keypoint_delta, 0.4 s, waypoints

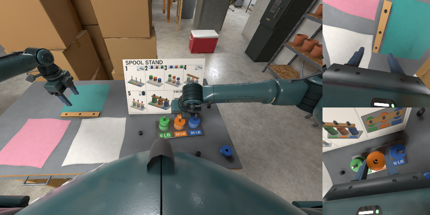R 95 465 347, -1 94 35, 100 0 0, 45. L -435 433 419, 1 100 -1, -1 1 100, 67. Base. Head 0 50. Camera 1388, 0 77 64, 100 0 0

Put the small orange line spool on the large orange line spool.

R500511499504500500494500500 L500500500 E500499
